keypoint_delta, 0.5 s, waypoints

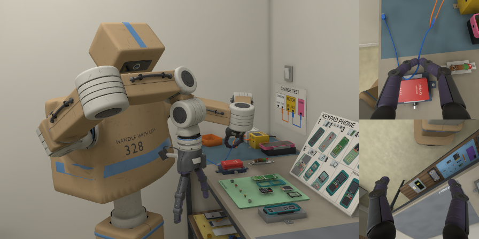R 11 394 829, 0 100 0, 51 0 86, 126, tips 0 -74 146, 0 74 147. L 225 485 1630, -7 80 59, 99 0 11, 0, tips 0 7 148, 0 -8 148. Base. Camera 581, -1 21 98, 100 5 0

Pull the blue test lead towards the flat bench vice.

R500500500500500500500500500i500500500 L477505566485457542486457540t500481490i500526486 B500500500
